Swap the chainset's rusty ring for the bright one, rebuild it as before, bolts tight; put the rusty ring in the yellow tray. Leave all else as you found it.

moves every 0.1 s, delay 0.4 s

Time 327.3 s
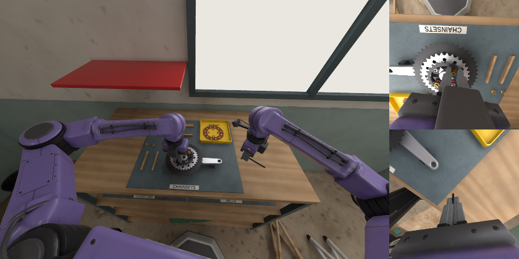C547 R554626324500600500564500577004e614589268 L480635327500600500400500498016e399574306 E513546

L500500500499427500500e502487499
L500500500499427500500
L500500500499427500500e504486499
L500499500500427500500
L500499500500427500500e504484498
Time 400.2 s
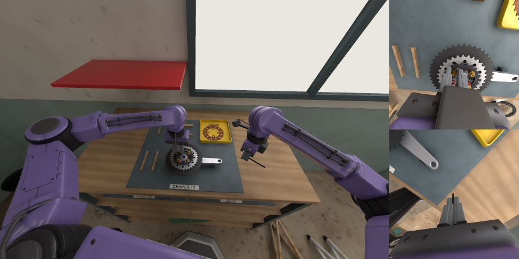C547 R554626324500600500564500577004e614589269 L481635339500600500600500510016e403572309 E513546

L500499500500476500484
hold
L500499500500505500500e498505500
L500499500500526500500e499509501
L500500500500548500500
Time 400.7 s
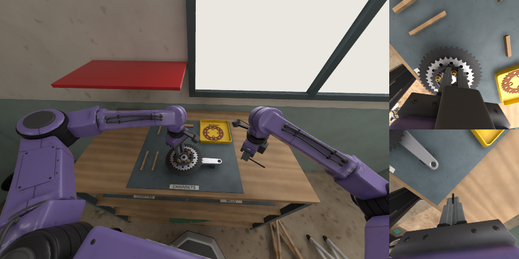C547 R554626324500600500564500577004e614589269 L481635338500600500558500582009e404566308 E513546

L500500500500564499500e498514501
L500500500500570499500
L500500500500572500500e496516500
L500500500500573500500
L500500500500573500500e499517501
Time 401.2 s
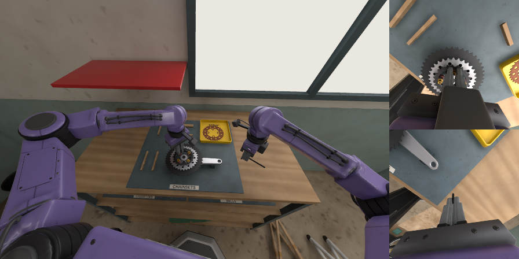C547 R554626324500600500564500577004e614589268 L481635338500600500588500547009e403570309 E513546

L500500500500573500500
L499500500500573500500e498516500
L499500500500573500500
L499500500500572500500e499516499
L499500500500572500500
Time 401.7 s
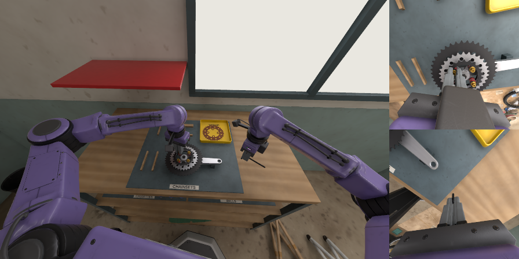C547 R554626324500600500564500577004e614589269 L481635338500600500581500441009e403576309 E513546

L499500500500572500500e499517499
L499500500500573500500
L499500500500573500500e500515499
L499500500500573500500e501516499
L499500501500573500500
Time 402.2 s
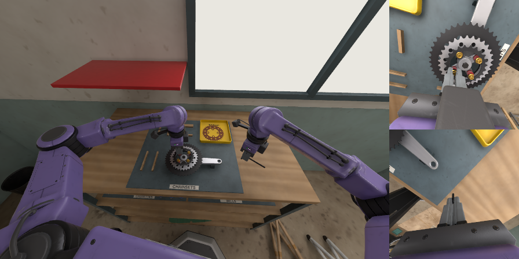C547 R554626324500600500564500577004e614589269 L481635338500600500493500400009e402582309 E513546

L499500501500573500500e503518499
L499500501500572500500
L499500501501572499500
L500500501501573499500e503517498
L500500501500573500500
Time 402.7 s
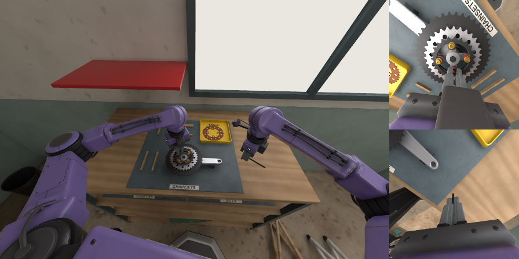C547 R554626324500600500564500577004e614589269 L481635338500600499403500475009e403590309 E513546

L500500501500573500500e506520498
L500500501500573500500
L500500501500573499500e506521496
L500500500500568499500
L500500500500547499500
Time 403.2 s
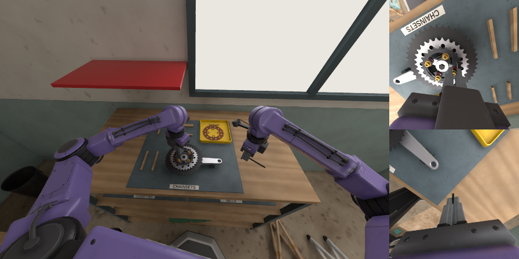C547 R554626324500600500564500577004e614589269 L481635338500600499435500576009e405597308 E513546

L500500500501524500500
hold
hold
L500500500500500500500
L500500500500496500510
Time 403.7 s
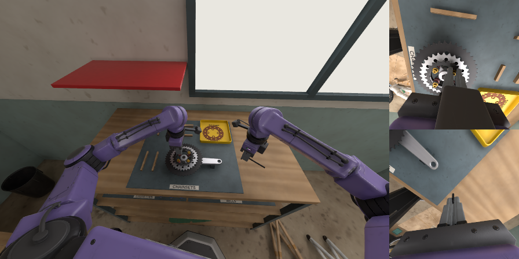C547 R554626324500600500564500577004e614589269 L481636338500600500515500599009e407604307 E513546

L500500500500475500507e498496501
L500500500500451500500
L500500500500434500500e495484503
L500499500500429500500
L500499500500428500500e495483502
L500499500500427500500
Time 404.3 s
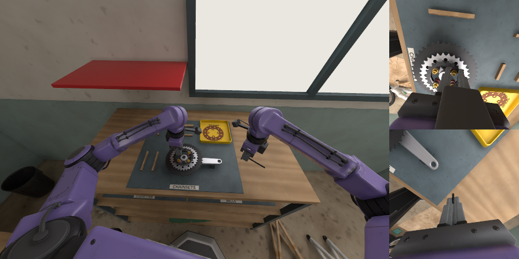C547 R554626324500600500564500577004e614589269 L481635338500600500500500600015e406602307 E513546

L500500500500427500500e497484502
L500500500500427500500
L500500500500428500500e496485501
L500499500500428500500
L500499499500428500500e498485501
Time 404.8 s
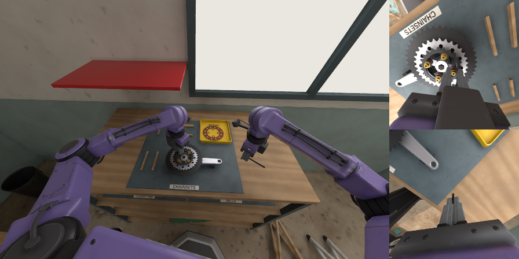C547 R554626324500600500564500577004e614589269 L481635338500600500411500546015e404594308 E513546

L500499500500427500500
L500500500500427500500e498488500
L500500500500427500500
L500500500500427500500e498486500
L500499500500427500500e499486500
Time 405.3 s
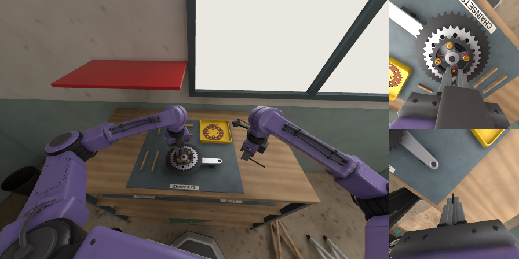C547 R554626324500600500564500577004e614589269 L481635338500600500420500440015e403586309 E513546

L500499500500428500500
L500499500500428500500e500487500
L500500500500427500500
L500500499500427500500e501487500
L500500500500427500500
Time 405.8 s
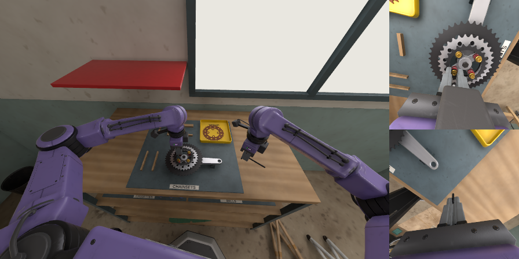C547 R554626324500600500564500577004e614589269 L481635338500600500520500402015e402580309 E513546

L500500500500428500500e500486499
L500500500500427499500
L500500499500427499500e502486499
L500499499500427500500e502486499
L500499500499432500500
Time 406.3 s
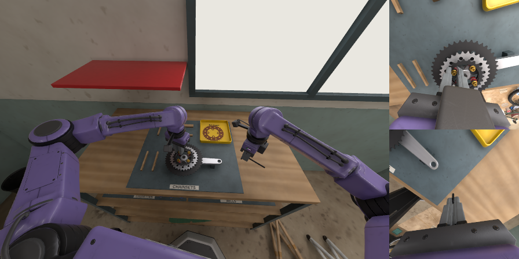C547 R554626324500600500564500577004e614589269 L481635338500600500597500476015e403574309 E513546

L500500500500453500500
L500500500500476500484
L500500500500494500500
L500499500500504500500
L500500500500526500500e498510501
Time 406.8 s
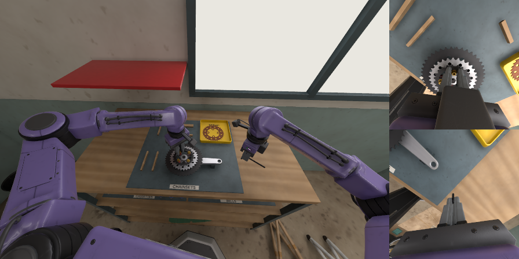C547 R554626324500600500564500577004e614589269 L481635338500600500566500575015e404567308 E513546

L500500500500548500500
L500500500500564500500e497516501
L500500500500570500500
L500500500500572500500e496516500
L500500500500573500500
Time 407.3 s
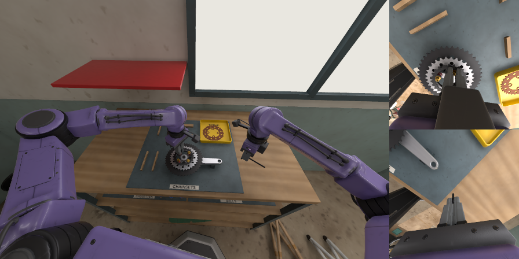C547 R554626324500600500564500577004e614589269 L481635338500600500570500571009e404569309 E513546

L500500500500573500500e497516500
L500500500500573500500
L499500500500573500500e498517500
L499500500500573500500
L499500500500572500500e499517499
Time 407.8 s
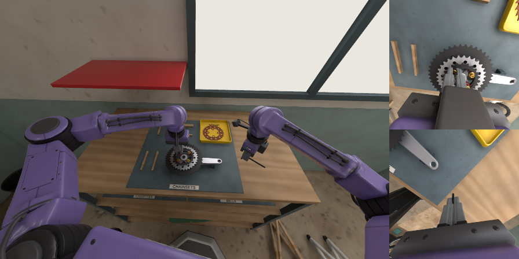C547 R554626324500600500564500577004e614589268 L481635338500600500596500471009e403575309 E513546

L499500500500572500500
L499500500500573500500e501514500
L499500500500573500500e502516500
L499500500500573500500
L499500500500572500500e501516499
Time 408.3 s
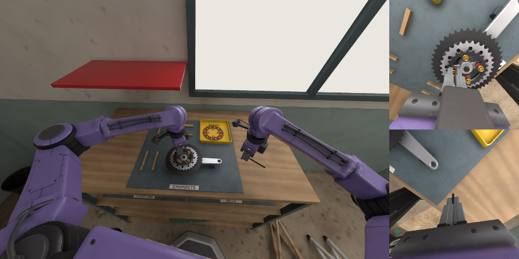C547 R554626324500600500564500577004e614589268 L481636338500600500515500401009e402582309 E513546

L500500500500572500500
L500500500501573500500e502515499
L500500500500573500500e503516499
L500500500500573500500
L500500500500573500500e503518498
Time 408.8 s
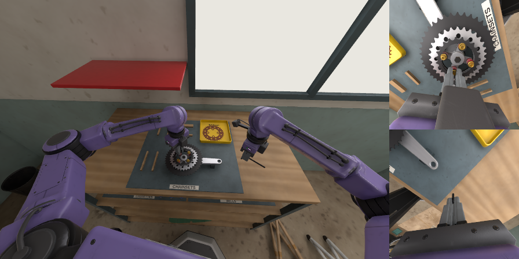C547 R554626324500600500564500577004e614589269 L481635338500600499417500444009e403589309 E513546

L500500500500573499500
L500500500500572499500e504520497
L500500500500572500500
L500500500500572500500e506520497
L500500500500569500500
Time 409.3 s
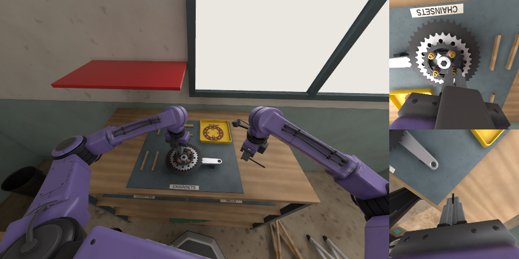C547 R554626324500600500564500577004e614589269 L481635338500600500409500540009e404594308 E513546

L500500500500548499500
L500500500500524499500
hold
hold
hold
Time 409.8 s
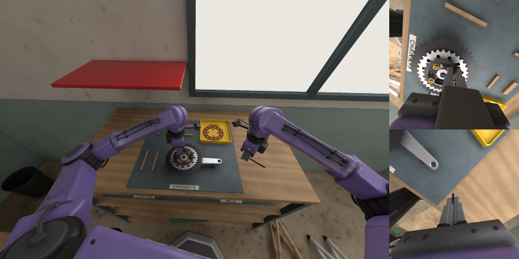C547 R554626324500600500564500577004e614589268 L481635338500600500504500600008e407603307 E513546

L500500500500475500510e498495501
L500500500500450500507
L500500500500433500500e495483503
L500499500500428500500
L500499500500427500500e495483502
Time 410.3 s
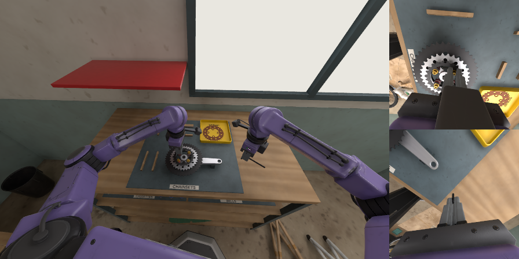C547 R554626324500600500564500577004e614589269 L481635338500600500515500599009e407603307 E513546

L499499500500427500500
L500500500500428500500e495485501
L500500500500428500500
L500500500500427500500e499485502
L500499500500427500500
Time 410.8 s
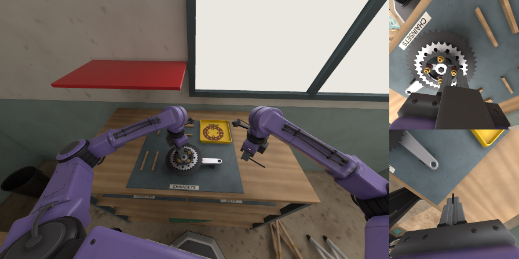C547 R554626324500600500564500577004e614589269 L481635338500600500423500564015e404595308 E513546

L500500500500427500500e498486501
L500500500500428500500
L500500500500428500500e499486501
L500499500500427500500
L500499499500427500500e498486500
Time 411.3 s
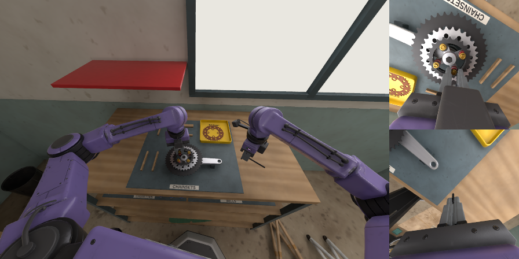C547 R554626324500600500564500577004e614589269 L481636338500600500409500459015e403588309 E513546

L500499500500427499500
L500500500500427499500e500488500
L500500500500427500500
L500500500499428500500e500489500
L500500500499428500500
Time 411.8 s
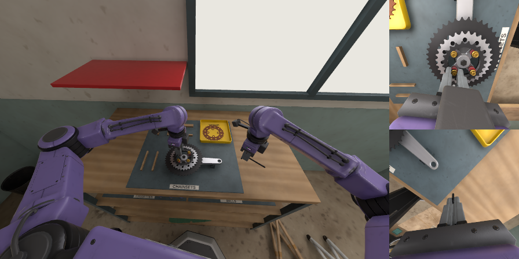C547 R554626324500600500564500577004e614589269 L481635338500600500498500400015e402581309 E513546

L500500500500427500500e499488499
L500500500500427500500
L500499499500427500500e501486499
L500499500500428500500
L500500499500428500500e502486499
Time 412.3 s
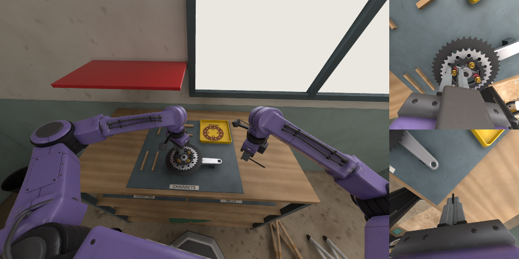C547 R554626324500600500564500577004e614589269 L481636338500600500589500455015e403575309 E513546

L500500500500432500500
L500500500500452500500
L500499500500476500484
hold
L500500500500504500500
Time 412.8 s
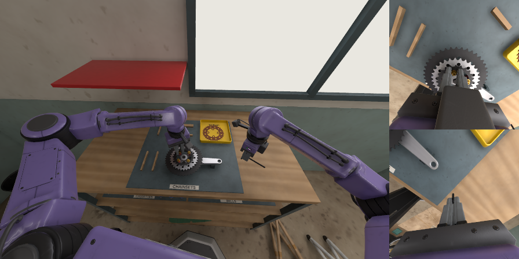C547 R554626324500600500564500577004e614589269 L481635338500600500580500561015e404568309 E513546

L500500500500526500500e496510500
L500500500500549500500
L500500500500565500500e497515501
L500500500500570500500
L500500500500572500500e496515500
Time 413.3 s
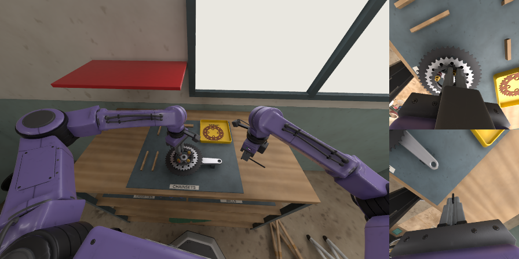C547 R554626324500600500564500577004e614589269 L481635338500600500560500580008e404567309 E513546

L500500500500572500500e496518500
L500500500500573500500
L500500500500573500500e498515500
L499500500500573500500
L499500500500572500500e498515500
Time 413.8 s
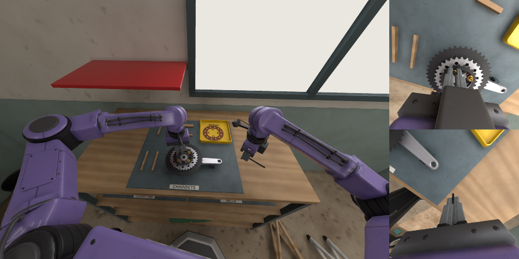C547 R554626324500600500564500577004e614589268 L481636338500600500600500493008e403574309 E513546

L499500500500572500500
L499500500500573500500e501515500
L499500500500573500500e501515500
L499500500500573500500
L499500500500572500500e500515499
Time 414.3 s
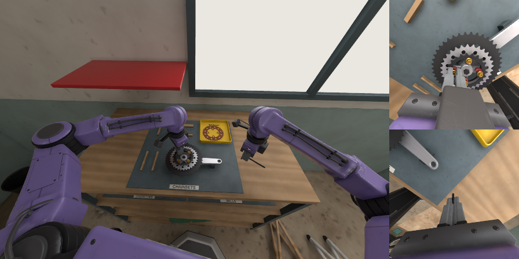C547 R554626324500600500564500577004e614589269 L481635338500600500537500407008e402580309 E513546

L499500500500572500500e501517499
L499500501500573500500
L499500501501573500500e503517499
L499500501501573500500
L499500501501572500500e503518498
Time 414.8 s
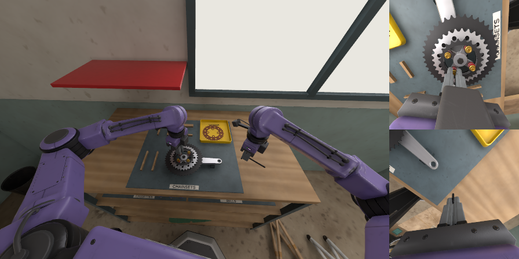C547 R554626324500600500564500577004e614589269 L481635338500600500441500420008e402585309 E513546

L500500501500573500500
L500500501500573500500e504518498
L500500501500573500500
L500500501500572499500e505519497
L500500500500572499500
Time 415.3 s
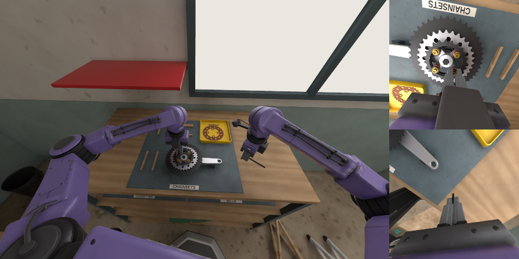C547 R554626324500600500564500577004e614589269 L481636338500600500404500530008e404594308 E513546

L500500500500568499500e505520496
L500500500500548500500
L500500500500525500500
hold
hold
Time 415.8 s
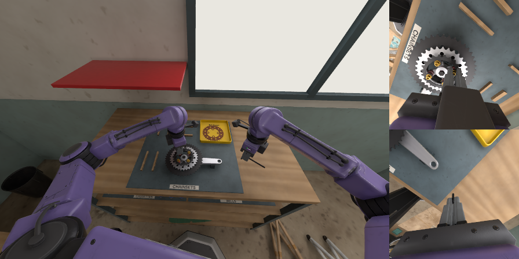C547 R554626324500600500564500577004e614589269 L481636338500600500474500597008e406601307 E513546

hold
L500500500500500500510
L500500500500500500507
hold
hold
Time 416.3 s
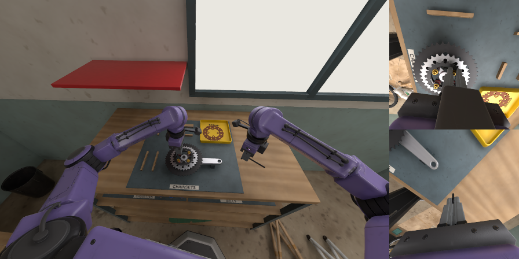C547 R554626324500600500564500577004e614589269 L481636338500600500516500599009e407604307 E513546

R497500500 L500499500500499500500
R483499503500499500500 L499494500500495500500
R466497507500498500500 L498490500500486500500
R451496510500497500500e468498530 L493488500500467500500e492484501
R443496512500497500500e461498532 L488488500500449500500e486479499
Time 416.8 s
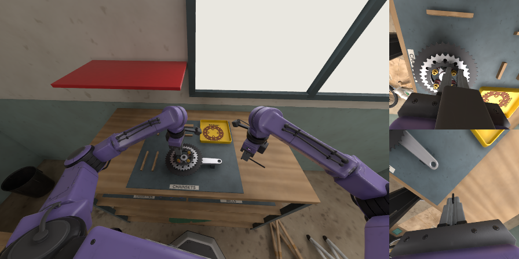C547 R553626324500600500564500577004e614589269 L481636338500600500516500599016e407604307 E513546

R440497512500497500500e457498531 L483490499500437500500e481477495
R440497511501497501500e454496529 L480491499500433500500e478476492
R440496511501497501500e452496526 L477493498500431500500e477478489
R440497511501496501500e449496523 L474494498500431500500e477479487
R440499512501496500500e447498519 L472494498500431500500e476481484
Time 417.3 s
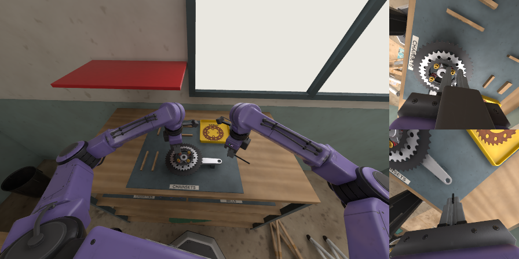C547 R534625328501600499561500580004e600587281 L478631338500600500462500593016e403596307 E513546

R442501512501496500500e447499515 L469495499500431500500e477483482
R451505510e453502510 L467496499500431500500e475485479
R462508507501497501500 L466497498500431500500e477486478
R475510505 L465497498500431500500e476488475
R485510503500498501500 L465498498499432500500
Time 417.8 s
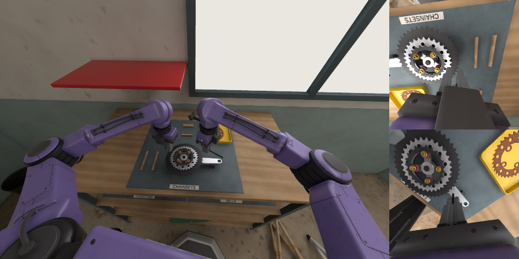C547 R507624333501600499556500583004e577586291 L466628338500600500401500512016e392587300 E513546

R493507502 L464499498499432500500
R497503500500499500500 L463499498499431500500
L462499498500431500500
L462499498500431501500
L463499498499432501500
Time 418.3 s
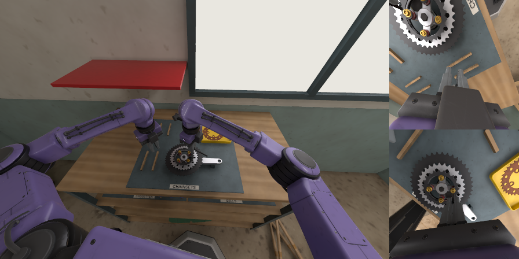C547 R495628336500600500553500585004e566588292 L450627337501600500442500419016e381581289 E513546

L464499498499432500500
L465499498500431500500
L466499498500431500500
L467498498500431500500
L471497498500435500500
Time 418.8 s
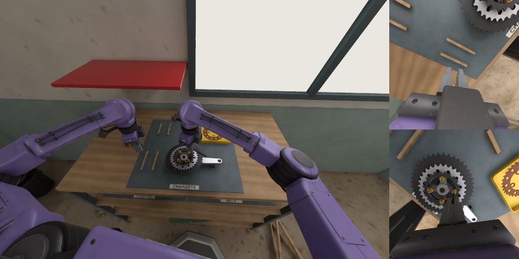C547 R495628336500600500553500585004e565588292 L433627336500600500543500410016e374579277 E513546

L480498499499455500500
hold
hold
L501500500500499501500
hold
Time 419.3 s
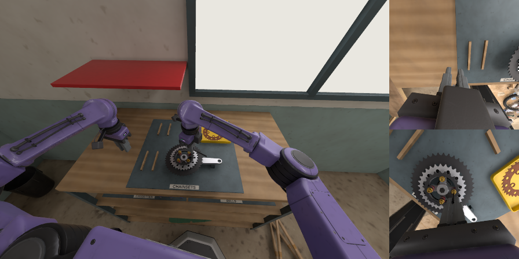C547 R495628336500600500553500585004e566588292 L420626335501600500599499486016e371579268 E513546

hold
R500500500
hold
R501502501
R501503502
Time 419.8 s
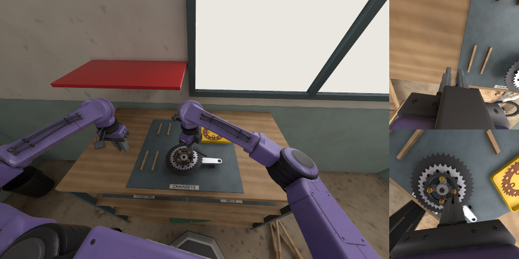C547 R495628336500600500553500585004e566588292 L419626335500600500600500492016e371579268 E513546

R501504502
R500504501
R500504500
R500505499500501500500
R500505499500505500500
R499505498499512500500
